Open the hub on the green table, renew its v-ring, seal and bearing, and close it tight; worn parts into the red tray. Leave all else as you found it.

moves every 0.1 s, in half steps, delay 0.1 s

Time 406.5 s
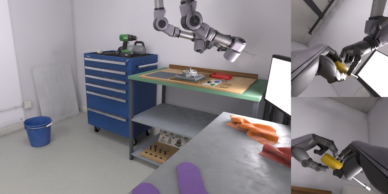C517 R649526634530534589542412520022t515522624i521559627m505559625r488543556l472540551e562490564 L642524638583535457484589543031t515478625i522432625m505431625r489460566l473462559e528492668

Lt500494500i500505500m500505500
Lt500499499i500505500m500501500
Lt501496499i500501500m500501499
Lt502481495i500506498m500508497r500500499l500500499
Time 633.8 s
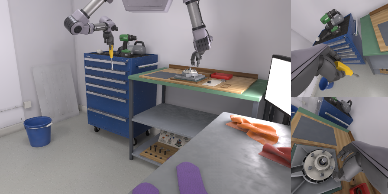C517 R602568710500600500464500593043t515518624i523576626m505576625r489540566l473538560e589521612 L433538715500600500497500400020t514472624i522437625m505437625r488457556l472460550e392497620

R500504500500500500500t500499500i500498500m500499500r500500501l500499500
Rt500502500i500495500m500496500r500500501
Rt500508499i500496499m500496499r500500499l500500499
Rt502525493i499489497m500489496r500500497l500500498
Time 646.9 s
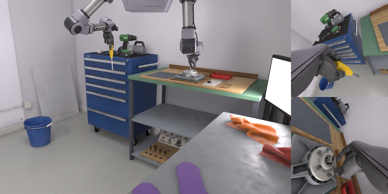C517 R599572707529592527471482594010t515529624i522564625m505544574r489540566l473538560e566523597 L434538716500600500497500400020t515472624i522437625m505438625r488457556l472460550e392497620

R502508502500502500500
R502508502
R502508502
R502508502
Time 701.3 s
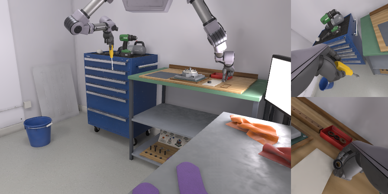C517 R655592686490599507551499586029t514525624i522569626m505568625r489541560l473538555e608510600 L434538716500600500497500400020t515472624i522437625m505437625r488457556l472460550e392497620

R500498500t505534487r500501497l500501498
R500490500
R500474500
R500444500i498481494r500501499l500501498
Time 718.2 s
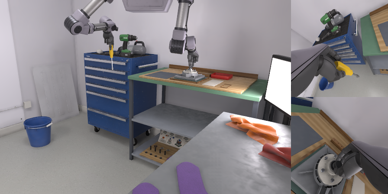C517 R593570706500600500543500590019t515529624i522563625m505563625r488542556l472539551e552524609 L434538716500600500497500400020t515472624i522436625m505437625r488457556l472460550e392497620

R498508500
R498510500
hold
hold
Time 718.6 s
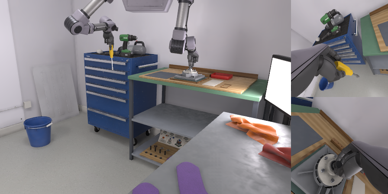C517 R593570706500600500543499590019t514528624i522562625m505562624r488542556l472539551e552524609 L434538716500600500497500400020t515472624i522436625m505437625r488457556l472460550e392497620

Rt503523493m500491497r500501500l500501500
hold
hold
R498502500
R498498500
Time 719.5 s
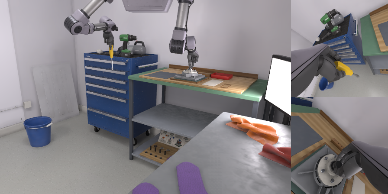C517 R592570706500600500543500590019t514528624i522562625m505563625r488543556l472540551e552524609 L434538716500600500497500400020t515472624i522436625m505437625r488457556l472460550e392497620

R496500500
R498500498
R500500496
hold
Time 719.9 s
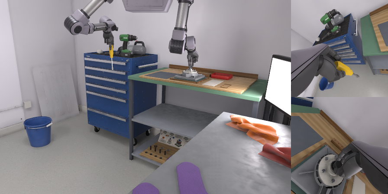C517 R592570706500600500543500590019t514528624i522563625m505563625r488543556l472540551e552524610 L434538716500600500497500400020t515472624i522436625m505437625r488457556l472460550e392497620

R502502496
hold
R504502498
hold
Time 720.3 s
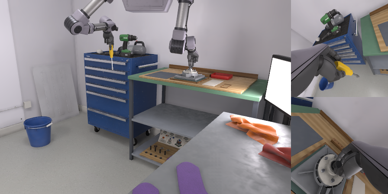C517 R592570706500600500543500590019t515529624i522563625m505563625r488543556l472540551e552524609 L434538716500600500497500400020t515472624i522436625m505437625r488457556l472460550e392497620

R502500500
R500500502
R498502500
R498504500
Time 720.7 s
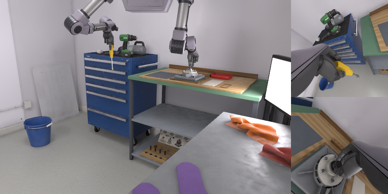C517 R593570706500600500543500590019t515529624i522563625m505563625r488543556l472540551e552524609 L434538716500600500497500400020t515472624i522436625m505437625r488457556l472460550e392497620

R498506498
hold
R500506498
R500508498
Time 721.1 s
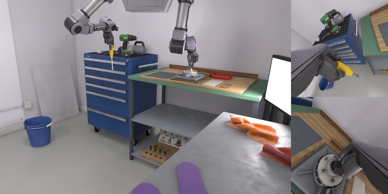C517 R592570706500600500543500590019t515529624i522563625m505563625r488543556l472540551e552524609 L434538716500600500497500400020t515472624i522436625m505437625r488457556l472460550e392497620

hold
hold
hold
R498500496
R498494498
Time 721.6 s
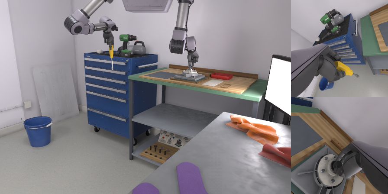C517 R593571707500600501543500590019t515529624i522563625m505563625r488543556l472540551e552524609 L434538716500600500497500400020t515472624i522436625m505437625r488457556l472460550e392497620

R500498500t503522493i499487496
R502500502
R500502504
R498500502
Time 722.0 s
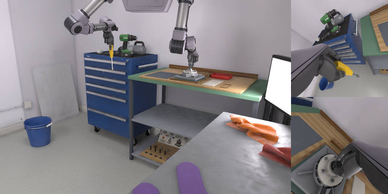C517 R593570707500600500543500590019t515529624i522563625m505563625r488543556l472540551e552525610 L434538716500600500497500400020t515472624i522436625m505437625r488457556l472460550e392497620

R496500498
R496500496
R498500496
R500502494
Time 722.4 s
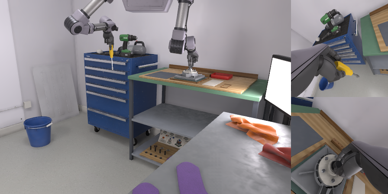C517 R592570706500600500543500590019t515529624i522563625m505563625r488543556l472540551e551524610 L434538716500600500497500400020t515472624i522436625m505437625r488457556l472460550e392497620

R502502494
R504502496
R504502498
R504502502
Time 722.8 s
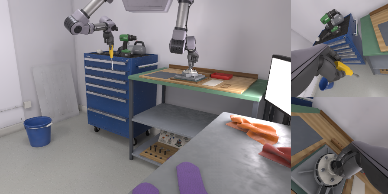C517 R593570706500600500543500590019t515529624i522563625m505563625r488543556l472540551e552524609 L434538716500600500497500400020t515472624i522436625m505437625r488457556l472460550e392497620

R502502504
R500502506
R496502504
R496504500
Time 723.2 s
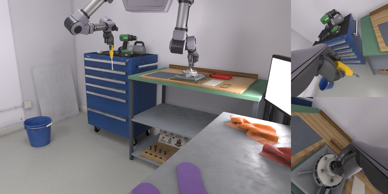C517 R593570707500600500543500590019t515529624i522563625m505563625r488543556l472540551e553525609 L434538716500600500497500400020t515472624i522436625m505437625r488457556l472460550e392497620

R498506498
R500506496
hold
R500506496
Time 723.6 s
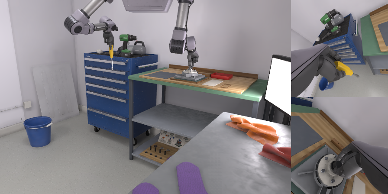C517 R592571707500600500543500590019t515529624i522563625m505563625r488543556l472540551e552524609 L434538716500600500497500400020t515472624i522436625m505437625r488457556l472460550e392497620

hold
hold
hold
R498500496
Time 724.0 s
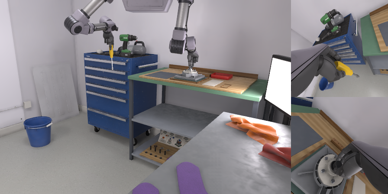C517 R592571707500600501543499590019t515529624i522563625m505563625r488543556l472540551e552524609 L434538716500600500497500400020t515472624i522436625m505437625r488457556l472460550e392497620

R500496498
hold
R502496502
R502498502
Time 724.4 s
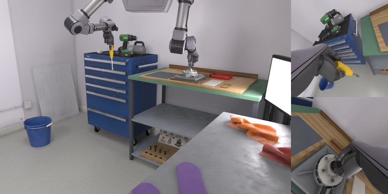C517 R592570706500600500543500590019t515529624i522563625m505563625r488543556l472540551e552524609 L434538716500600500497500400020t515472624i522436625m505437625r488457556l472460550e392497620

hold
Rt501521493
hold
hold
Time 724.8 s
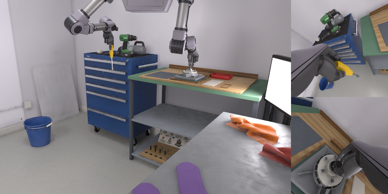C517 R593570707500600500543500590019t515529624i522563625m505563625r488543556l472540551e552525610 L434538716500600500497500400020t515472624i522436625m505437625r488457556l472460550e392497620

hold
R500502500
R500504500
R500504500
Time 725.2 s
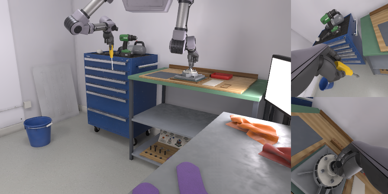C517 R593570707500600500543500590019t514529624i522563625m505563625r488543556l472540551e552525610 L434538716500600500497500400020t515472624i522436625m505437625r488457556l472460550e392497620

R500506500
R500506500
R500508500
R500508498
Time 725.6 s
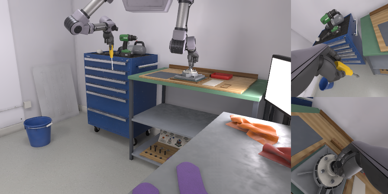C517 R593571707500600500543500590019t514529624i522562625m505563625r488543556l472540551e552525610 L434538716500600500497500400020t515472624i522436625m505437625r488457556l472460550e392497620

Rt504522493m500489495
R500506498
hold
hold
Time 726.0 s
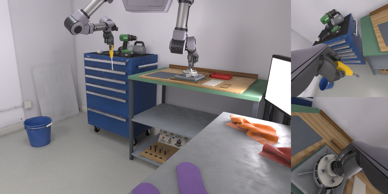C517 R593571707500600500543500590019t515528624i522562625m505563625r488543556l472540551e552525610 L434538716500600500497500400020t515472624i522436625m505437625r488457556l472460550e392497620

R500502498t502519494i499489496m500492496
R500500498t502517496i499490497m500493497
R498500498500500498500t502515496i499491497
R496502498500500496500t502514497m500494498
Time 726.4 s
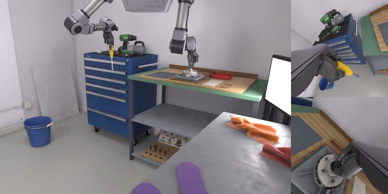C517 R593571707500600500543500590020t515528624i522562625m505563625r488543556l472540551e552525610 L434538716500600500497500400020t515472624i522436625m505437625r488457556l472460550e392497620

R496502498500500494500t501513496i499492497
R496502498502500492500t501513497m500495498
R496504498503500490500t501512497
R496504498503500490500
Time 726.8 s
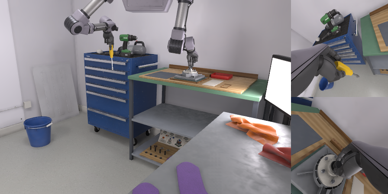C517 R592571707505600502543496590020t515528624i522563625m505563625r488543556l472540551e550524609 L434538716500600500497500400020t515472624i522436625m505437625r488457556l472460550e392497620

R498504498
R502506498i500493498
R502506498t501511497
hold
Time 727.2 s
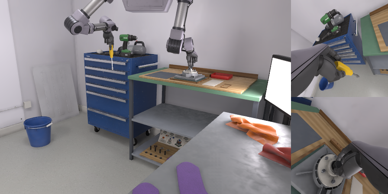C517 R592572707508600503543494590020t515528624i522563625m505563625r488543556l472540551e548524609 L434538716500600500497500400020t515472624i522436625m505437625r488457556l472460550e392497620

R500504498
hold
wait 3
Rt500505499i500496499m500497499
Rt500499500i500499500m500499500
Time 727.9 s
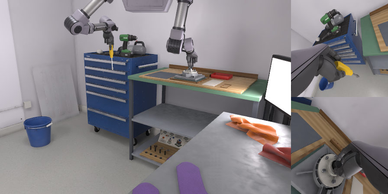C517 R592572707508600503543494590020t515528624i522563625m505563625r488543556l472540551e548524609 L434538716500600500497500400020t515472624i522436625m505437625r488457556l472460550e392497620

Ri500501500m500501500
hold
Rt500499500i500501500m500501500
Rm500501500
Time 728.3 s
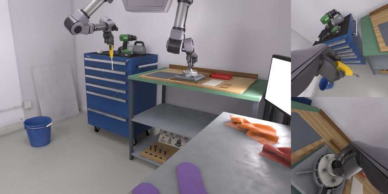C517 R592572707508600502543494590024t515527624i522565625m505565625r488543556l472540551e548524609 L434538716500600500497500400020t515472624i522436625m505437625r488457556l472460550e392497620

Rt500495500i500505500m500505500
Rt500494500i501508500m500509500r500498505l500499504
Rm500507500r500499505l501497505
Rt500498500i500503500m500503500r500499505l501498506
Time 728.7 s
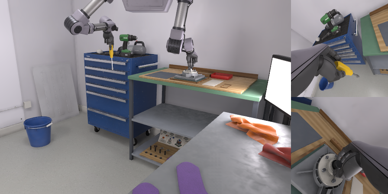C517 R592572706508600502543494590035t515522624i523572625m505572625r488542558l472539553e548524609 L434538716500600500497500400020t515472624i522436625m505437625r488457556l472460550e392497620

Rr500499505l500499504
Rr500499505l500500503
R502496500500500502500r500499504l500500502
R504486502498500506500
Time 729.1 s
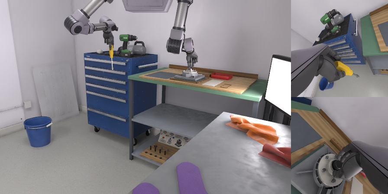C517 R592572706508600502543494590038t515520624i523573625m505574625r489541565l473538559e548524609 L434538716500600500497500400020t515472624i522436625m505437625r488457556l472460550e392497620

R504478502497500510500
R502476502497500512500
R504482506497500510500
R511490517
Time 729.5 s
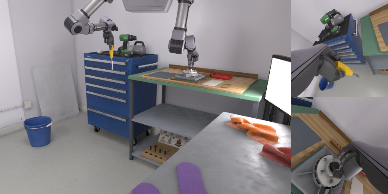C517 R593568707501600501543499590038t515520624i523573625m505574625r489540566l473538559e551524610 L434538716500600500497500400020t515472624i522436625m505437625r488457556l472460550e392497620

R515498525
R514502527
R511504523
R505506510
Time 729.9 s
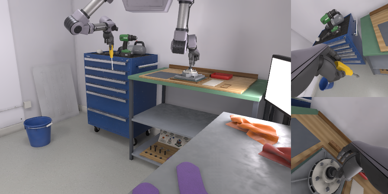C517 R595568712500600500543500590038t515520624i523573625m505574625r489540566l473538559e555525614 L434538716500600500497500400020t515472624i522436625m505437625r488457556l472460550e392497620

R500510500
R498510498
R498510498
R498512496
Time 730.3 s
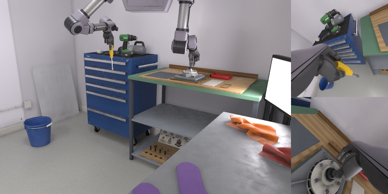C517 R596569712500600500543500590038t515520624i523573625m505574625r489540566l473538559e556525615 L434538716500600500497500400020t515472624i522436625m505437625r488457556l472460550e392497620

R498516494
R498518494
R496520494
R494524494
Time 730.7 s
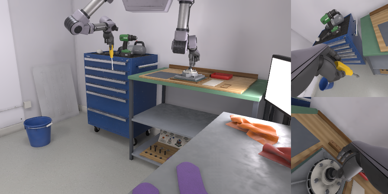C517 R596569712500600500544500590038t516520624i523573625m505574625r489540566l473538559e556525615 L434538716500600500497500400020t515472624i522436625m505437625r488457556l472460550e392497620

R494526492
Rt499501501
R496518494
R498506498
R496498494t500501501
